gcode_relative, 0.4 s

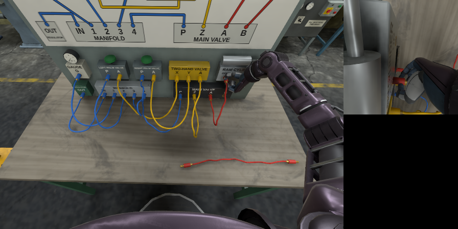R 611 -213 985, 56 74 -38, -24 -29 -93, 3, tips 9 27 91, 15 47 93, 6 38 53, -9 36 47, -19 35 43. Base. Head 2 56. Camera 117 0 1444, 56 2 -83, 3 -100 0

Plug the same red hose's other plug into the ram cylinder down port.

G91 G1 X-8.8 Y0.3 Z-1.3 A-0.4 B-2.2 C0.6 S0.0
M100 (base) 0.4 0.0 0.1
